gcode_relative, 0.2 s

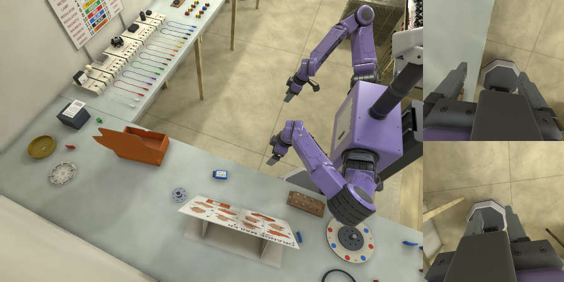R 380 -175 151, 21 0 -98, 0 -100 0, 43. L 379 184 150, 21 0 -98, 0 -100 0, 94. Base. Camera 429 752 1105, 21 -48 -85, -94 -35 -3

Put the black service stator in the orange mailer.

T1 G91 G1 X0.5 Y0.7 Z0.1 A0.0 B0.0 C0.2 S42.5
T2 G91 G1 X0.0 Y0.3 Z-0.1
M100 (base) -13.0 -0.7 6.7
